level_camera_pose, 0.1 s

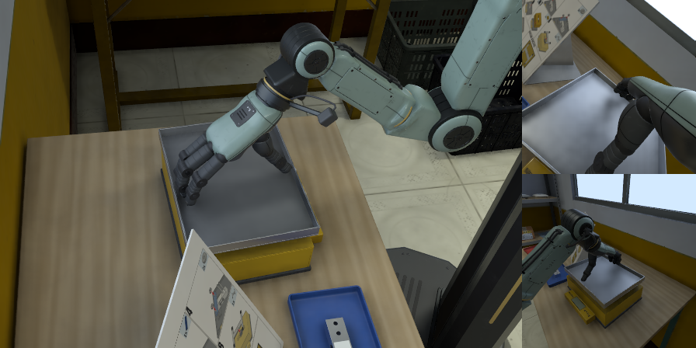R 24 828 722, 3 100 -7, -90 0 -43, 115, tips 20 -35 135, 27 146 135, 5 147 135, -16 148 131. Base. Camera 951, 6 74 67, 100 -8 0
R506707431503600493410500457115t500500500i500500500m500500500r500500500 B500500500

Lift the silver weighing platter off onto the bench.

R506709431503600493410500457115t500496495i500506494m500506495r500505495
